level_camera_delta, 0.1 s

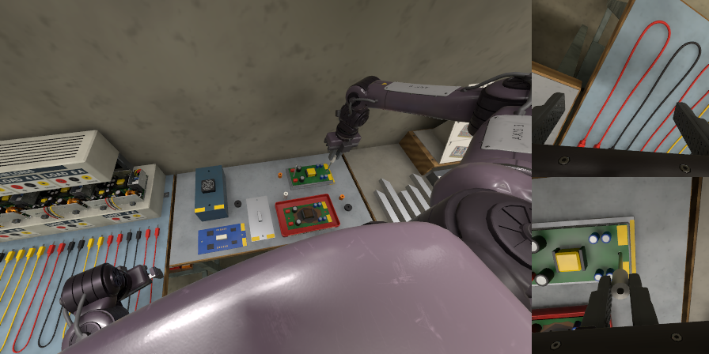R 273 613 481, 0 100 0, 98 0 18, 17. L -356 615 24, -18 98 3, -83 -13 -55, 110. Base. Camera 747, 0 85 53, 100 0 0

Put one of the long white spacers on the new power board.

R499505499500500500490 L500500500500500500500 B500500500
